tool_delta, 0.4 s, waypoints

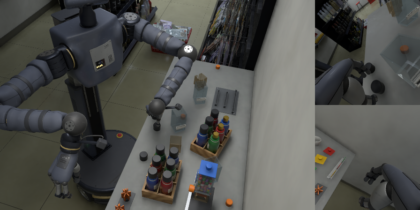R -264 836 463, 0 100 0, -36 0 -93, 38, tips 15 20 125, 23 74 125, 6 74 125, -10 40 66, -22 39 60. L 18 1054 968, 1 100 0, 11 0 -99, 52, tips 15 -13 125, 24 -80 125, 6 -80 125, -10 -40 66, -22 -39 60. Base. Camera 1927, 1 70 71, 100 -2 0

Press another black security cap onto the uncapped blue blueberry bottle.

R500500500500500500499t500500500i500500500m500500500r500500500l500500500 L500500511500500501499t500499500i500500500m500500500r500501499l500500499 B500500500
